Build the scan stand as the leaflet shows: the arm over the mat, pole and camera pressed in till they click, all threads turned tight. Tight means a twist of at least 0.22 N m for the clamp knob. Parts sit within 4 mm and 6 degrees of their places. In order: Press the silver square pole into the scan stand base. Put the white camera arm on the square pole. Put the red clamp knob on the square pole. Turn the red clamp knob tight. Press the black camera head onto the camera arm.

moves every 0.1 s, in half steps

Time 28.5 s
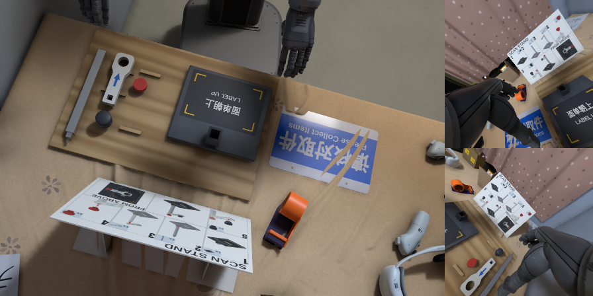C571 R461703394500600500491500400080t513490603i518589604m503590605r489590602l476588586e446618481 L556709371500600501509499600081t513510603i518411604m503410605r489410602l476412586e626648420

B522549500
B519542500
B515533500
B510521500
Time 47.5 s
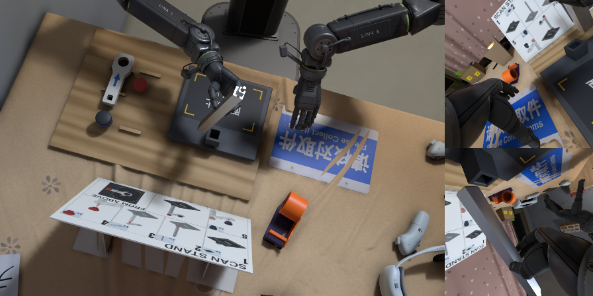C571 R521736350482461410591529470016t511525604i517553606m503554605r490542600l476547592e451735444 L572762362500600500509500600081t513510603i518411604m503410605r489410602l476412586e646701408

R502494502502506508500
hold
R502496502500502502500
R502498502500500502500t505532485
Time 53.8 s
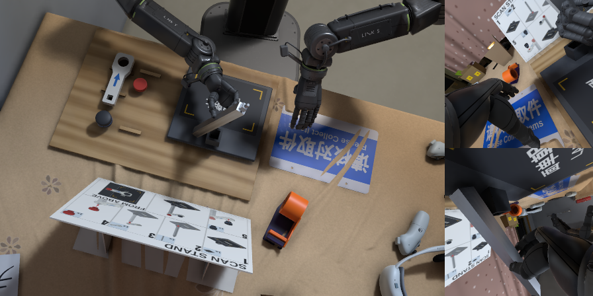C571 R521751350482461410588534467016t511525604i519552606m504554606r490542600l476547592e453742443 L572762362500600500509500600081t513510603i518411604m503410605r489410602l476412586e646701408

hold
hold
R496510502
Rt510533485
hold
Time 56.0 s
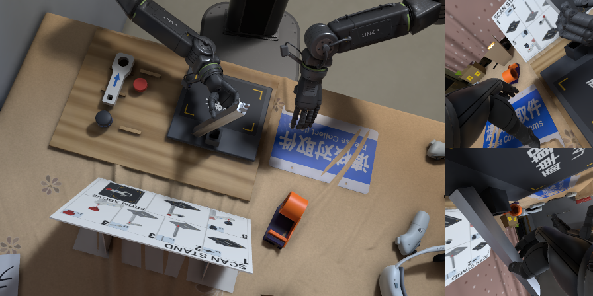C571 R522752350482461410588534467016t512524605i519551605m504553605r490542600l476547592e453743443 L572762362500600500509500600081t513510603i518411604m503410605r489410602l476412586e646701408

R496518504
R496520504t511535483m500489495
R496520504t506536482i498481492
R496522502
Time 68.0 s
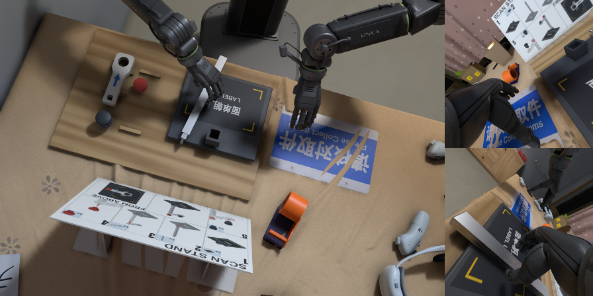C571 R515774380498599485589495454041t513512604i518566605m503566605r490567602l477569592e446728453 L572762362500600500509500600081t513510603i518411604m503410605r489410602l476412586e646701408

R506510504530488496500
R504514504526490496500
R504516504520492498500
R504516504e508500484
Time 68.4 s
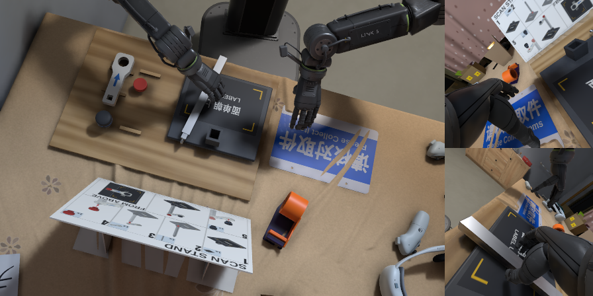C571 R516777381500600500591500459041t513512604i518566605m503566605r490567602l477569592e449729448 L572762362500600500509500600081t513510603i518411604m503410605r489410602l476412586e646701408

R502514502
R502510502
hold
hold
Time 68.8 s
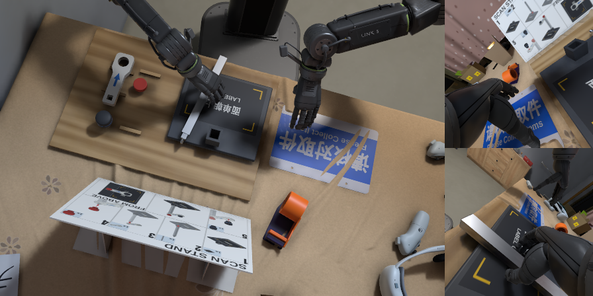C571 R516779381500600501591500459041t513512604i518566605m503566605r490567602l477569592e449729447 L572762362500600500509500600081t513510603i518411604m503410605r489410602l476412586e646701408

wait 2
R500502502t500504500i500496500m501497500r500496500l500498500
R498504500t500505500i500495500m501496500r500495500l500497500
Rt500505500m500496500r500495500
Rt500504500i500496500m500496500r500495500l500497500
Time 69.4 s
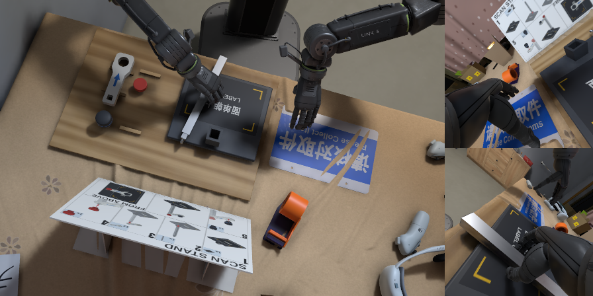C571 R516779381500600501591500459033t513516604i518562605m504562605r490562602l477567592e449729447 L572762362500600500509500600081t513510603i518411604m503410605r489410602l476412586e646701408

R500500502t500504500i500496500m500496500r500495500
Ri500496500m500496500r500495500l500497500
Rt500504500i500496500m500496500r500495500l500497500
Ri500496500m500496500r500495500
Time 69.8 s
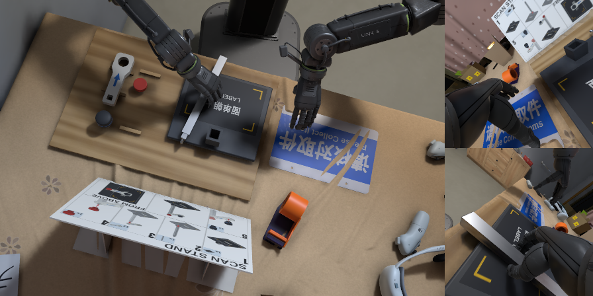C571 R516779381500600501591500459024t513520604i518557605m503557605r490556602l477563592e449729447 L572762362500600500509500600081t513510603i518411604m503410605r489410602l476412586e646701408

Rt500504500i500496500m500496500r500495500l500497500
Rt500504500i500496500m500496500r499500500l500497500
Rt500499500i500496500m500496500l500496500
Rt500501500i499500500m500501500r500498499l500495500
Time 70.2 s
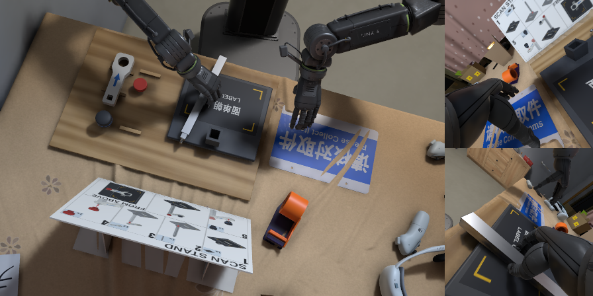C571 R516779381500600501591500459020t513521605i518554605m503554605r489554603l477559592e449729447 L572762362500600500509500600081t513510603i518411604m503410605r489410602l476412586e646701408

Rt501515496i499494498m500498499l500491500
Rt503529489i499488495m500494497r501496499
Rt504536483i499482493m500491496r501495498
Rt504534484m500491496l500497499
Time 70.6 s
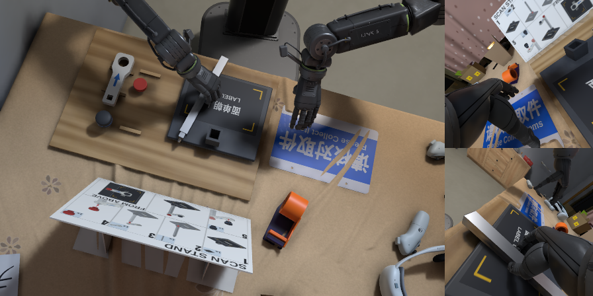C571 R516780381500600501591500459017t513524604i517553605m503554605r490553602l477552592e449729447 L572762362500600500509500600081t513510603i518411604m503410605r489410602l476412586e646701408

R502486502t503533484i500480492m501490496l501496499
R502472500r500496499l501497499
R502446498t501532484i500479491m501490496l500499500
R502422496498500500500
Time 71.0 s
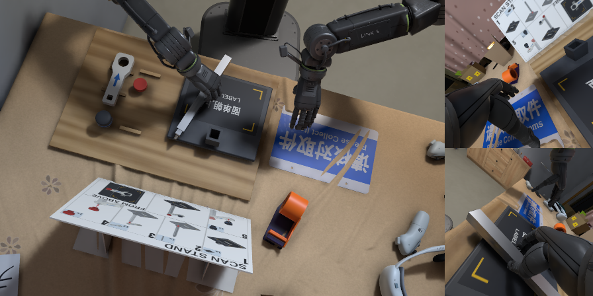C571 R516775381500600501591500459016t515525604i517554605m504553605r490552602l477549592e449728447 L572762362500600500509500600081t513510603i518411604m503410605r489410602l476412586e646701408

R504404490488498504500
R504400486478498508500e502460500
R506410482468498512500
R508426482464498514500
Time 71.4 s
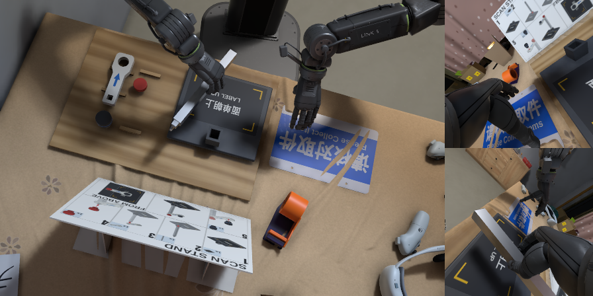C571 R516760379497600492592499460015t515526604i514554605m503553605r490551602l477549592e449721447 L572762362500600500509500600081t513510603i518411604m503410605r489410602l476412586e646701408

R508440480460496515500t499532484i503478491r500497499
R508448478458496515500
R508452476458496515500
R508458474458498515500t500535483i492486494m500491496
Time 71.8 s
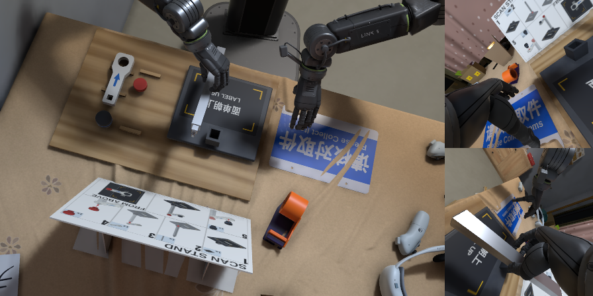C571 R517749373488593465593498462016t512522604i525549604m504553605r489554603l477549592e449718448 L572762362500600500509500600081t513510603i518411604m503410605r489410602l476412586e646701408

R508462474458498515500t503536483i492490496r501493498
R508464472456496515500t504536483i493488495
R508466470456496515500t505535483i497484493l501500500
R508470470458496515500
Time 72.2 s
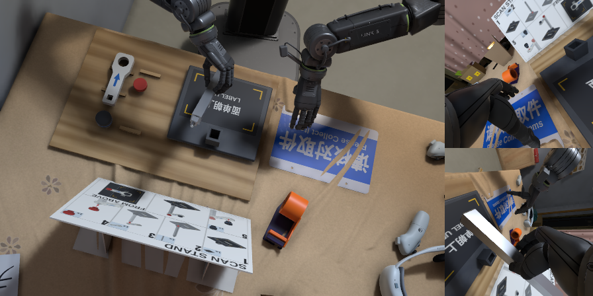C571 R518742367480578441594497465016t512525604i518553605m503554605r489554603l477549592e449717448 L572762362500600500509500600081t513510603i518411604m503410605r489410602l476412586e646701408

R508472470458496513500t504533484i498481492
R508476470458498513500e504502492
R508478470456498515500
R508482470456498515500
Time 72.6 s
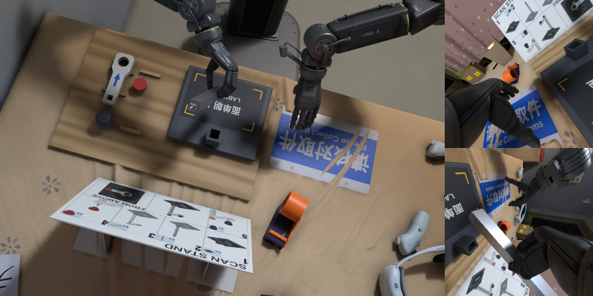C571 R519737360475558423594496467016t514525604i515554605m503552604r490551602l477549592e450718447 L572762362500600500509500600081t513510603i518411604m503410605r489410602l476412586e646701408

R508488472458496515500
R506490472458496515500
R506496474458496515500
R506500474456498515500t501533484i502479492r500497499
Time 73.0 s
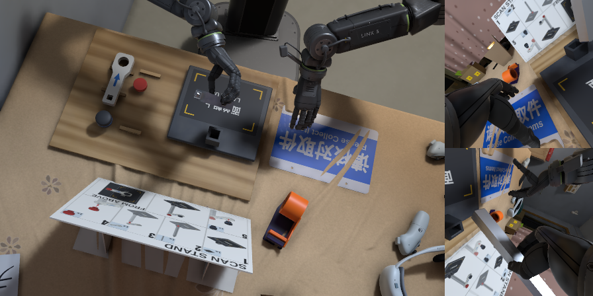C571 R520734354473534410595497470015t514525604i515554605m503552604r490550602l477549592e450723445 L572762362500600500509500600081t513510603i518411604m503410605r489410602l476412586e646701408

R506506476458498515500
R506510478460498515500
R504520482466498514500t500533484i497481492
R504526484472498510500
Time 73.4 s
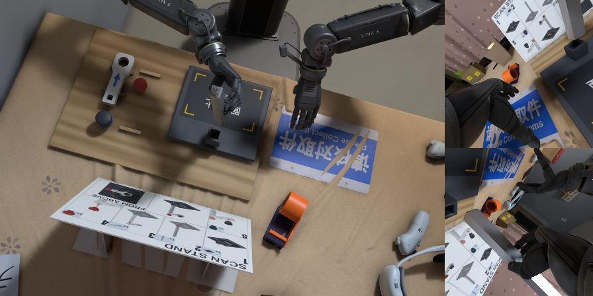C571 R521736349472509404596498472016t514524604i521553605m504553605r490552602l477549592e452732443 L572762362500600500509500600081t513510603i518411604m503410605r489410602l476412586e646701408

R504532488482498506500
R502532492
R502524498
hold
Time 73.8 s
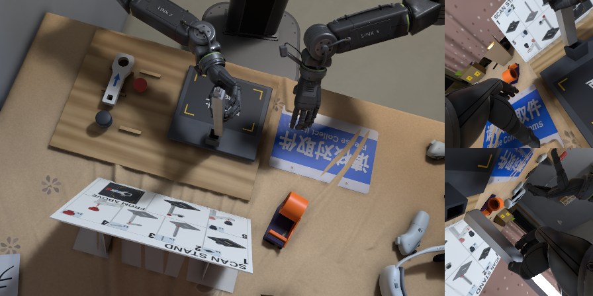C571 R521741347473500404596499473016t513524604i520553605m504553605r490552602l477549592e453738443 L572762362500600500509500600081t513510603i518411604m503410605r489410602l476412586e646701408

R502504502
hold
hold
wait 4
R500500504498500504500
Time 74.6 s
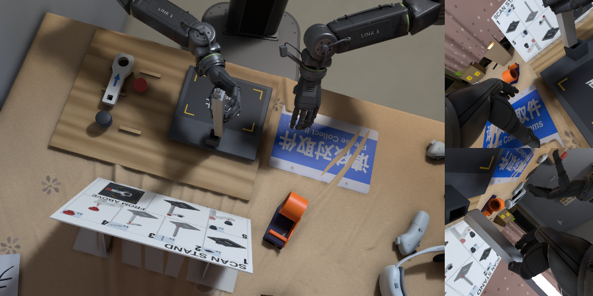C571 R521742347473500404596499473016t513524604i520553605m504553605r490552602l477549592e453739442 L572762362500600500509500600081t513510603i518411604m503410605r489410602l476412586e646701408

R500504504498498508500
R498506506496498512500t502533484i496480491m500491497
R498506506496498512500
R498506506496498510500
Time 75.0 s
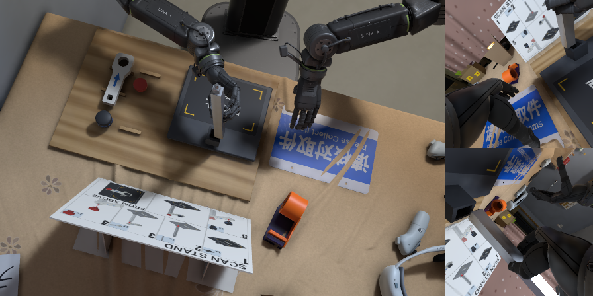C571 R521743348474497404596504474015t513525604i514554605m503552605r489551602l477549592e452739443 L572762362500600500509500600081t513510603i518411604m503410605r489410602l476412586e646701408

R500506504498498508500
R500506502
R502508502
R502508502
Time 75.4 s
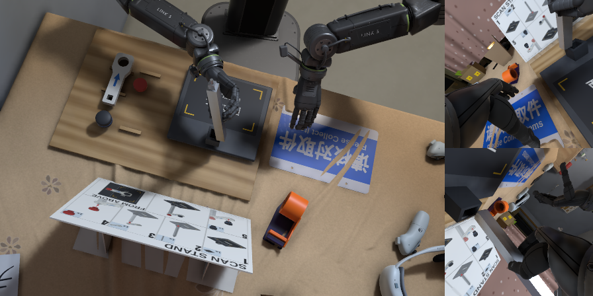C571 R521744348475495403596507474015t514525604i513554605m503552605r490549601l477549592e452739444 L572762362500600500509500600081t513510603i518411604m503410605r489410602l476412586e646701408

R502508502t500533484i504478491
R502508502
R502510502
R502512502
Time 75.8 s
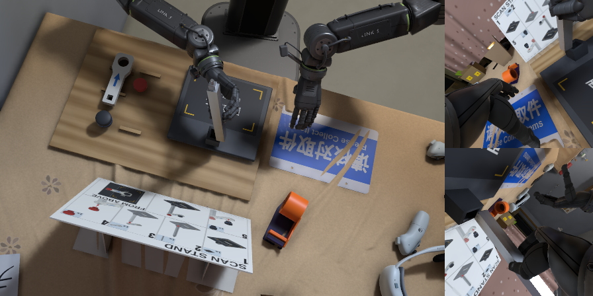C571 R521746348475495403596507474015t512525604i513554605m503552605r490550601l477549592e452740444 L572762362500600500509500600081t513510603i518411604m503410605r489410602l476412586e646701408

R500498500
hold
hold
hold
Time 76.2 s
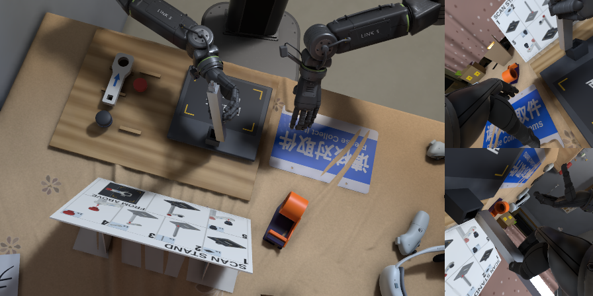C571 R521745348475495403596507474015t512525604i513554605m503552605r490550601l477549592e452740444 L572762362500600500509500600081t513510603i518411604m503410605r489410602l476412586e646701408

R502498504t501532484i504477490m501491496r500498500
hold
hold
R500496502
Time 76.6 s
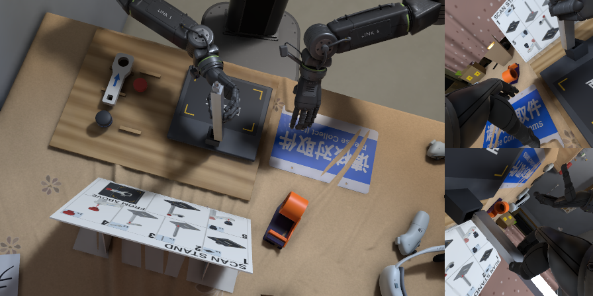C571 R521745348475495403596507474016t512525604i515554605m503552605r489551602l477549592e452740444 L572762362500600500509500600081t513510603i518411604m503410605r489410602l476412586e646701408

R500492502500500502500i501478490r500496499
R500488502502500504500
R500484502504500508500i498481492r500495498
R502486502506500510500t502536484i492491497m501493497r501493497
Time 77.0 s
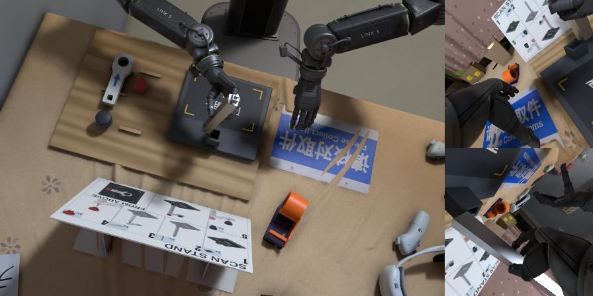C571 R521744348475496403596509474016t510521604i524548604m503551605r489553603l478550592e452738444 L572762362500600500509500600081t513510603i518411604m503410605r489410602l476412586e646701408

R502488502508500512500
R502494502508500514500t504536484i496487495l501498499
R500496504508500514500t503533484i497481492m500490495
R500498504508500512500
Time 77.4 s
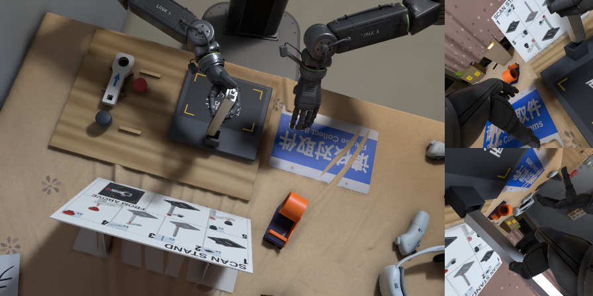C571 R521743348475498403595518475016t512525604i518554606m503554605r489553603l477549591e452733443 L572762362500600500509500600081t513510603i518411604m503410605r489410602l476412586e646701408

R500498502506500510500
R502498502504500508500i501478491m501490496l501501500
R502500502
R502500502502500502500i497480491r500495498l500501500
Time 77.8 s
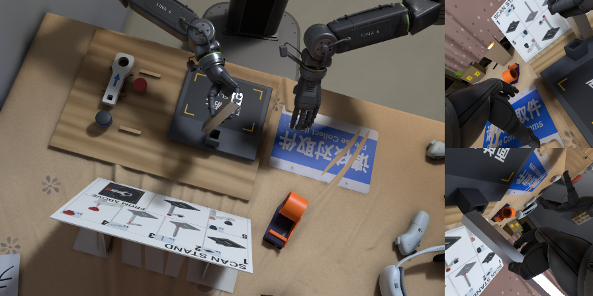C571 R521743348475500403594524476016t512523604i525550605m504552605r489552603l478550591e452730442 L572762362500600500509500600081t513510603i518411604m503410605r489410602l476412586e646701408

Ri492488495m500493497r500494498l499500500
Rt504536483
Ri499483493
Rt504533484i498481492m501491496
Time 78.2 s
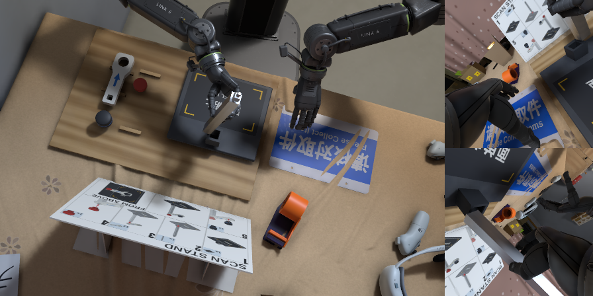C571 R521743348475500403594524476016t512524604i519553605m503553605r488552603l477550591e452730442 L572762362500600500509500600081t513510603i518411604m503410605r489410602l476412586e646701408

hold
hold
Ri500480491
R500496502498500498500
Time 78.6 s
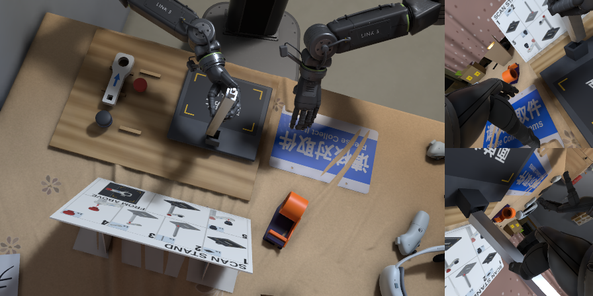C571 R521743348475500403594524476016t512525604i515554605m503553605r489551602l477550591e452730442 L572762362500600500509500600081t513510603i518411604m503410605r489410602l476412586e646701408

R500496502496500494500
R500496502496500492500i504478491
R502498502494500488500
R502498502494500488500
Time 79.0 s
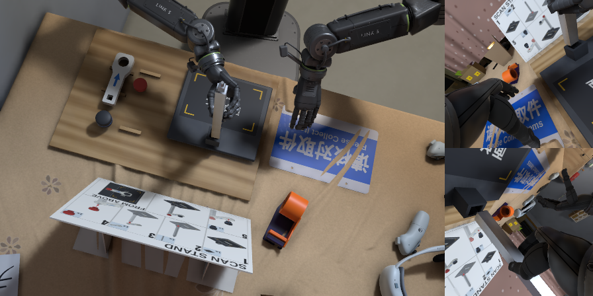C571 R520743348475499403595519475016t513525604i513554605m503552604r489549602l477550591e452732443 L572762362500600500509500600081t513510603i518411604m503410605r489410602l476412586e646701408

R502498502492498486500
R502498502492498486500
R502500502494500488500
R500500502494500490500
